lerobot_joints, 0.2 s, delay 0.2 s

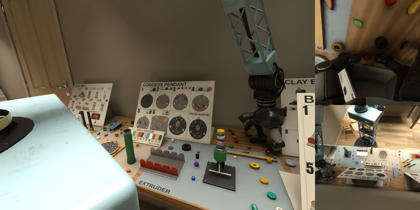R joints -10 59 -12 90 15 23 -53, 829 -1 787, 16 -6 -99, 72 69 7, 30, tips 0 -28 158, 30 124 157, 0 25 160, -30 124 157. Torso joints 565. Camera 153 -163 1141, 59 77 -26, 78 -62 -8
{"j1.pos": -9.5, "j2.pos": 59.1, "j3.pos": -11.9, "j4.pos": 90.1, "j5.pos": 15.1, "j6.pos": 23.1, "j7.pos": -52.6, "grip.pos": 20, "thumb_x.pos": 0.0, "thumb_y.pos": -28.3, "thumb_z.pos": 158.0, "index_x.pos": 30.3, "index_y.pos": 124.4, "index_z.pos": 157.2, "middle_x.pos": 0.0, "middle_y.pos": 25.2, "middle_z.pos": 160.5, "ring_x.pos": -30.3, "ring_y.pos": 124.3, "ring_z.pos": 157.1, "t1.pos": 564.8}

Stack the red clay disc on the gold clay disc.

{"j1.pos": -9.5, "j2.pos": 59.1, "j3.pos": -11.9, "j4.pos": 90.0, "j5.pos": 15.1, "j6.pos": 23.2, "j7.pos": -52.5, "grip.pos": 11, "thumb_x.pos": 0.0, "thumb_y.pos": -22.3, "thumb_z.pos": 158.0, "index_x.pos": 30.3, "index_y.pos": 123.6, "index_z.pos": 157.8, "middle_x.pos": 0.0, "middle_y.pos": 17.5, "middle_z.pos": 160.4, "ring_x.pos": -30.3, "ring_y.pos": 123.8, "ring_z.pos": 157.7, "t1.pos": 564.8}
